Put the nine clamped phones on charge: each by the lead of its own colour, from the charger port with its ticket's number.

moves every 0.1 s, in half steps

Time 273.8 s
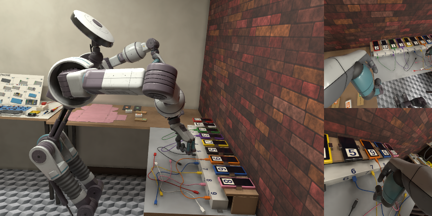C516 R541645559501600505571502429004t524541633i527575635m509555593e504536476 L496568715467580450410458492010t524463633i526420635m509446593e390563764

R460516538498440492500e493514486
R458518538496440494500e493528482
R458520538496442494500e495524488
R460528536496448496500e497530490
R466540534496456496500e497556484
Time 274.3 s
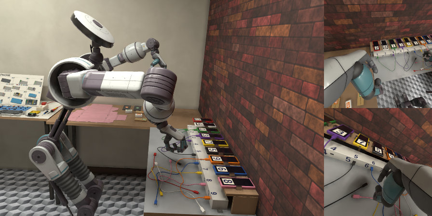C516 R530650569506600502597495476004t524541633i527575635m509555593e503541474 L496568715467580450410458492010t524463633i526420635m509446593e390563764

R475552523498470498500e499562488
R485558515500482500500e506546504
R494554506500492500500
R498544502
R498528500
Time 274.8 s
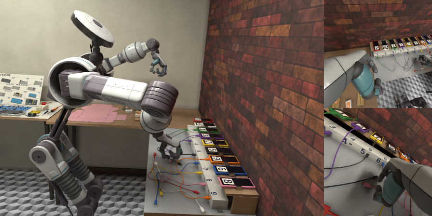C516 R526664573507600501600493493004t524541633i527575635m509555593e505553475 L497568715467580450410458492010t524463633i526420635m509446593e390563764

hold
hold
hold
R502510508502498500500
R503520516502496500500
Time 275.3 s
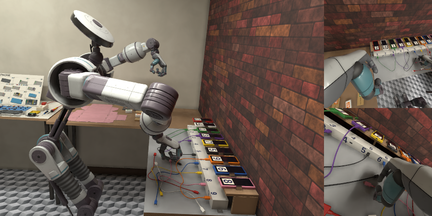C516 R526666574507600502600493493004t524541633i527575635m509555593e505555475 L496568715467580450410458492010t524463633i526420635m509446593e390563764

R503524516502496500500
R503520510
R500518504
R500518500
hold
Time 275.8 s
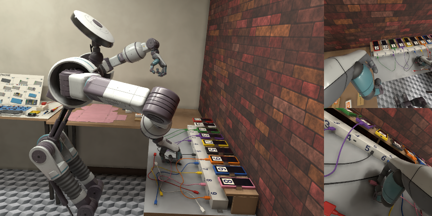C516 R527671576507600503600493494004t524541633i527575635m509555593e507559477 L496568715467580450410458492010t524463633i526420635m509446593e390563764

R500504500
hold
hold
R500500500t500501500i500499501
R498496500t500505500i501496501
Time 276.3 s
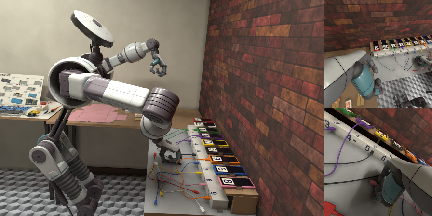C516 R527671576507600503600493494003t524541633i527575635m509555593e507559477 L496568715467580450410458492010t524463633i526420635m509446593e390563764

hold
Ri501495500
Rt500503500i500495500
Rt500503500i500495500
Rt500499499i500499499
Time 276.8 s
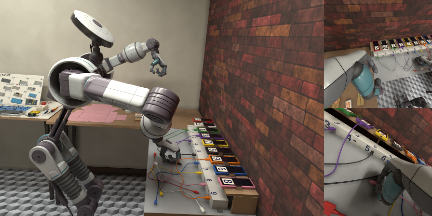C516 R527671576507600503600493494000t524546634i527569636m509555593e507559477 L496568715467580450410458492010t524463633i526420635m509446593e390563764

Rt501506496i501494495m500500498
Rt502513493i503487492m500499496
Ri502488494
Rt501508497i501492497m500500496
Rt501505498i501495499m500500496
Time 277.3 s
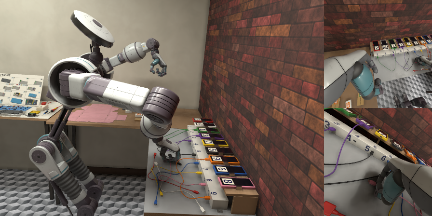C516 R527670576507600503600493494000t525549632i528564633m509554589e507559477 L496568715467580450410458492010t524463633i526420635m509446593e390563764

Rt500503499i500498500m500500496
Rt500501500i500499501m500500497
Ri500499500m499500500
Rt500502499i500498499m500500502
Rt501503499i501497498m500500502
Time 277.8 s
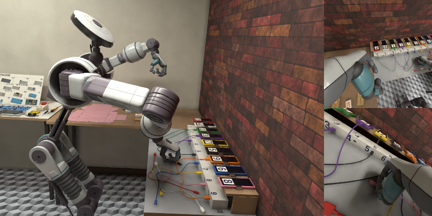C516 R527670576507600503600493494000t524549632i528565635m509554586e507559477 L496568715467580450410458492010t524463633i526420635m509446593e390563764

Rt501504499i501496498
hold
Rt500501500i500499499m500500502
Rt500496500i499505500m500500504
Rt500493501i498510501m500500505
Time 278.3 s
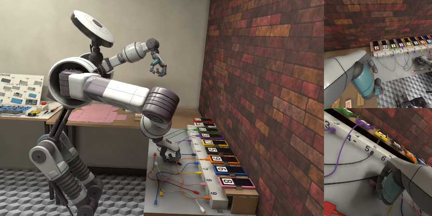C516 R527670576507600503600493494000t524549632i528565634m509554588e507559477 L496568715467580450410458492010t524463633i526420635m509446593e390563764

Rt500492502m500500503
Rt500493502i499506501m500500502
Rt500497501
hold
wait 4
R500498500
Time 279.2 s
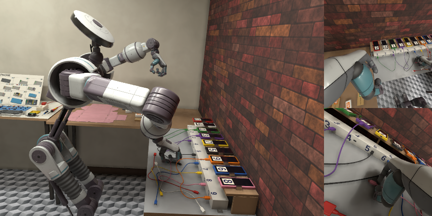C516 R527671576507600503600493494004t524541634i526575636m509554592e507559477 L496568715467580450410458492010t524463633i526420635m509446593e390563764

R500482498498500502500
R500462498498500504500
R500454500498500504500e498456494
R500458498498500504500
R500474500
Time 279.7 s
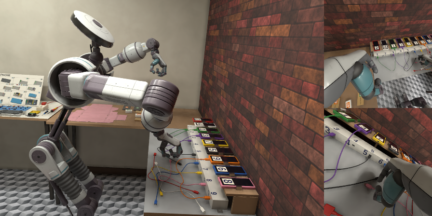C516 R526661576504600501600496495004t524541634i526575636m509554592e506551476 L496568715467580450410458492010t524463633i526420635m509446593e390563764

R500490500
hold
hold
R498508496500504496500
R496516492500506492500
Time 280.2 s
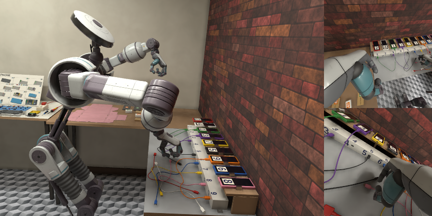C516 R526662575506600501600495493004t524541634i526575636m509554592e506551476 L496568715467580450410458492010t524463633i526420635m509446593e390563764

R495520490500506492500
R498516492502506492500
R498510496
R498504498500502498500
R500500500
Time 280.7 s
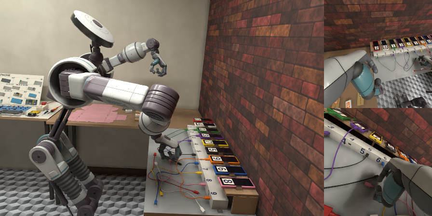C516 R526665574510599502599490489004t524541634i526575636m509554592e506556476 L496568715467580450410458492010t524463633i526420635m509446593e390563764

hold
R500502502
R502512508
R503522516
R503524514
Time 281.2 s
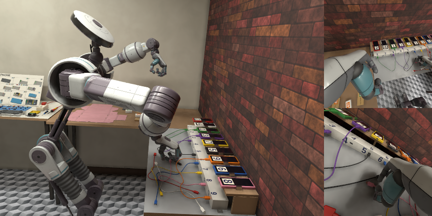C516 R526667576510599501599490489004t524541634i526575636m509554592e507558478 L496568715467580451410458492010t524463633i526420635m509446593e390563764

R500522508
R500520504
R500518502
hold
hold
hold
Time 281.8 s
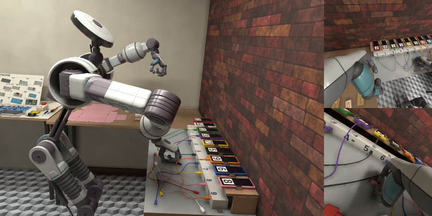C516 R526671577510599501599490489003t524541633i526575636m509554592e508562480 L496568715467580451410458492010t524463633i526420635m509446593e390563764

R498500498t500502500i500498500
R498498498t500506500i501495500
Ri501495500
Ri501495500
Rt500503500i500495500
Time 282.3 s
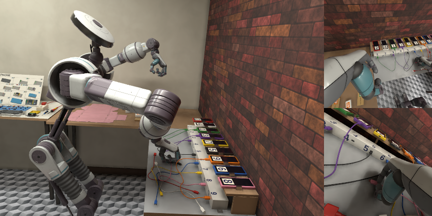C516 R526671577510599501599490489000t524546633i527570636m509554592e508561480 L496568715467580450410458492010t524463633i526420635m509446593e390563764

Rt500501499i500497498
Rt501508496i501491495m500500497
Rt502511495i502490494m500499496
hold
Rm500500496
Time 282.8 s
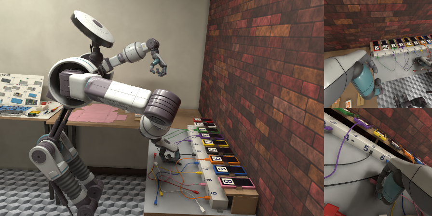C516 R526671577510599501599490489000t524549633i528567635m509553589e508561480 L496568715467580450410458492010t524463633i526420635m509446593e390563764

Rt501511494i502489494m500500496
Rm500500496
R500498500t502512493i503488493m500500496
R500486500t502513493i503487493m500500496e500486502
R498474498m500500496e498480498
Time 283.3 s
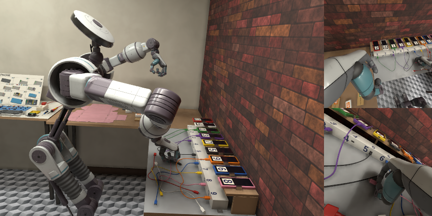C516 R526669577510599501599490489000t523549633i528566635m509554582e508560480 L497568715467580450410458492010t524463633i526420635m509446593e390563764

R498462498t502514492i501487492m500501497e496474492
R500452498500502500500t503515492i503486492m500501498e495468490
R504428492502514500500m500502498e493452486
R507412478502526502500t503516491i503485491e485452479
R513416447502540506500t504518490i504484490e472454462
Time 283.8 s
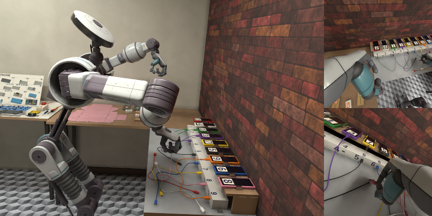C516 R527651573510600502597491476000t523549633i528566635m509556579e506550476 L496568715467580450410458492010t524463633i526420635m509446593e390563764

R519434417502552508500t504520488i504482488
R523452403502558508500t505522486i505480486
R523466401500560506500t505524484i505478484
R525474404498562506500
R523480411498562508500e474494469
